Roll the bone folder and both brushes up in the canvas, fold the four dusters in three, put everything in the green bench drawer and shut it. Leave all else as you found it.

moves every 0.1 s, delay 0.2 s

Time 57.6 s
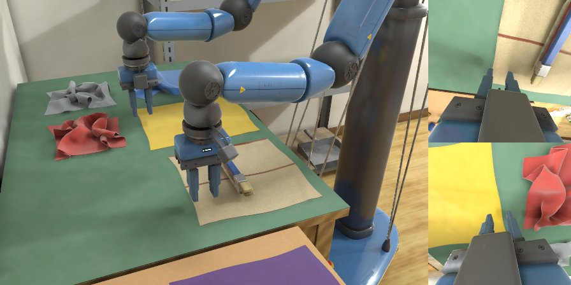C530 R450618495500600500405500468030e516562540 L492620405499600500595501532031e560569446

L493500512 B498513500
L493500512 B497514500
L493500512 B497514500
L493500513 B497514500
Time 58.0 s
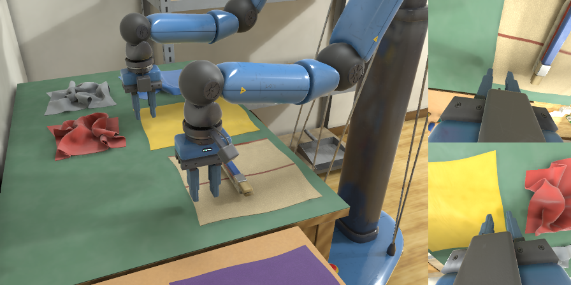C530 R453618490500600500405500468030e519562535 L492620405499600500595501532031e562569443

L492499513 B498515500
L492499513 B497516500
L492500514 B497516500
L492500514 B497516500
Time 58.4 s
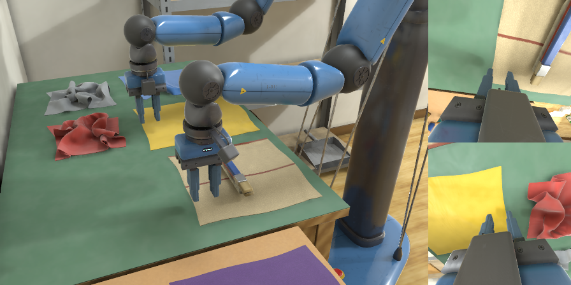C530 R456618485500600500405500468030e522562530 L492620405499600500595501532031e564569440

L492499514 B498516500
L491499514 B497517500
L490500515 B497517500
L491500515 B497517500
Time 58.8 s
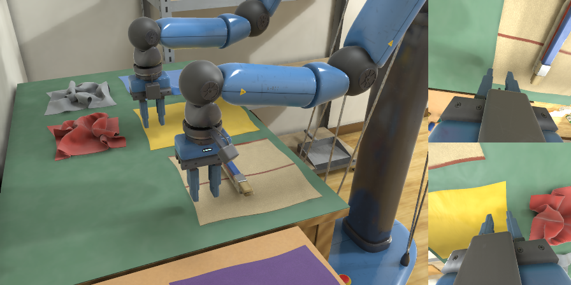C530 R460618478500600500405500468030e526562523 L492620405499600500595501532031e566569436

L492499515 B497516500
L492499515 B497517500
L491500515 B497517500
L491500514 B497517500
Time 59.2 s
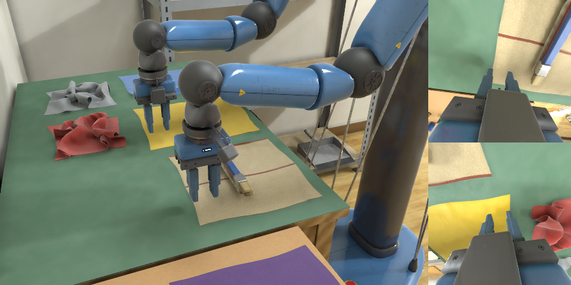C530 R463618472500600500405500468030e530562517 L492620405499600500595501532031e568568431

L492500514 B497516500
L492499514 B497516500
L491499514 B497516500
L492499514 B497516500
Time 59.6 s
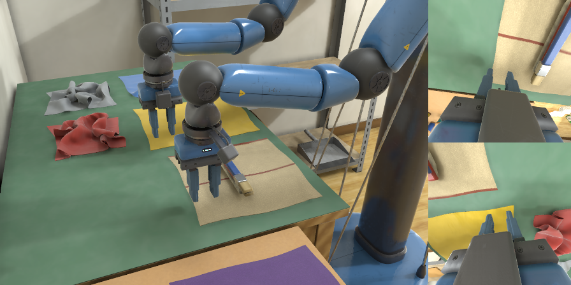C530 R467618465500600500405500468030e533562510 L492620405499600500595501532031e569567427

L493500513 B497515500
L493500513 B498514500
L492500512 B498514500
L492500512 B498514500
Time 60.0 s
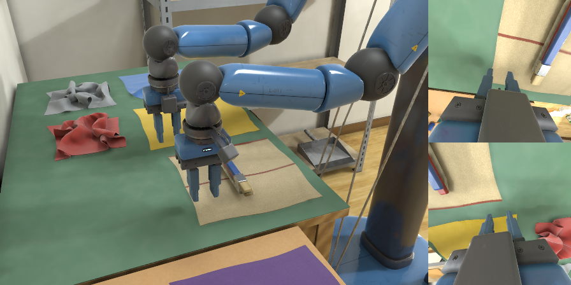C530 R471618459500600500405500468030e537562504 L492620405499600500595501532031e570566423

L493499512 B497513500
L494499511 B497512500
L495499510 B498512500
L495499510 B498511500
